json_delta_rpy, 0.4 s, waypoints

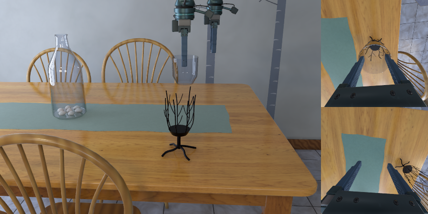R 745 -150 346, 0 0 -100, 0 100 0, 80. L 861 136 346, -1 0 -100, 0 100 0, 63. Camera 851 1197 545, 8 -94 -32, -100 -8 -1

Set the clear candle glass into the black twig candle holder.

{"right": {"position": {"x": 0.0, "y": 0.0, "z": -0.1}, "rotation": {"roll": 0.0, "pitch": -0.1, "yaw": 0.0}}, "left": {"position": {"x": 16.8, "y": 2.3, "z": 0.4}, "rotation": {"roll": 0.1, "pitch": -0.2, "yaw": 0.0}, "grip": 0.90}}
